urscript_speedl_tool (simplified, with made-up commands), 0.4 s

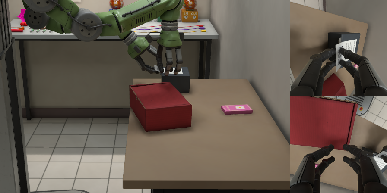R 85 486 1543, 0 100 0, -39 0 92, 21, tips 18 -18 147, 18 18 147, -18 18 146, -18 -18 147. L 49 538 1737, 66 75 -1, 75 -66 -1, 1, tips 19 9 147, 18 -8 147, -18 -8 147, -18 10 147. Base. Camera 625, 0 36 93, 100 0 0

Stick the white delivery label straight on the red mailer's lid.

right: speedl(in_tool([0.000, 0.000, 0.000, 0.00, 0.00, 0.00]), a=5)
right: rq_move(213)
right: set_thumb([0.000, 0.000, 0.000])
right: set_index([0.000, 0.000, 0.000])
right: set_middle([0.000, 0.000, 0.000])
right: set_ring([0.000, 0.000, 0.000])
left: speedl(in_tool([0.001, 0.000, 0.000, -0.02, 0.00, 0.00]), a=5)
left: rq_move(255)
left: set_thumb([0.000, -0.010, -0.006])
left: set_index([0.000, 0.018, -0.010])
left: set_middle([0.000, 0.018, -0.010])
left: set_ring([0.000, -0.015, -0.008])
set_base([0.000, 0.000, 0.000])
